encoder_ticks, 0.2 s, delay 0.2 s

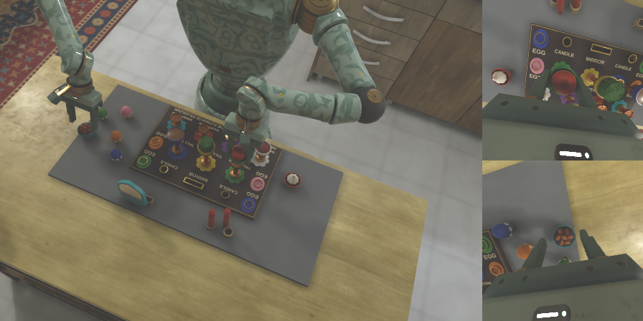R joints 116 53 -125 107 -123 64 42, 546 -293 74, 27 0 -96, -1 -100 0, 65. L joints 90 48 -82 123 101 -108 -72, 492 188 139, 27 0 -96, 0 -100 0, 50. Torso joints 224. Base. Camera 1069 330 1096, -50 -12 -86, -37 92 9
3365,2655,621,3268,654,2777,2530,65,3077,2597,1114,3444,3200,821,1225,50,224,0,0,2048

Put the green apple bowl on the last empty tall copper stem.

3331,2647,629,3255,631,2766,2545,65,3059,2594,1111,3440,3177,832,1219,48,225,0,0,2048
